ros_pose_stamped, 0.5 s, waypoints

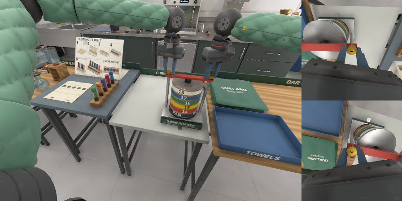R 748 9 275, 0 1 -100, -59 81 0, 28. L 715 195 276, 0 0 -100, 4 100 0, 29. Camera 142 37 553, 72 32 -61, 41 -91 0
right_pose: {position: {x: 0.7477, y: 0.0094, z: 0.2749}, orientation: {x: -0.310, y: 0.951, z: 0.003, w: 0.002}}
right_gripper: {position: 0.0278}
left_pose: {position: {x: 0.7150, y: 0.1950, z: 0.2762}, orientation: {x: -0.018, y: -1.000, z: 0.000, w: 0.002}}
left_gripper: {position: 0.0288}

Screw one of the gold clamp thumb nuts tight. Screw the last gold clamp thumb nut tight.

right_pose: {position: {x: 0.7483, y: 0.0093, z: 0.2754}, orientation: {x: -0.309, y: 0.951, z: 0.002, w: 0.001}}
right_gripper: {position: 0.0196}
left_pose: {position: {x: 0.7162, y: 0.1946, z: 0.2754}, orientation: {x: -0.533, y: -0.846, z: -0.001, w: 0.002}}
left_gripper: {position: 0.0196}
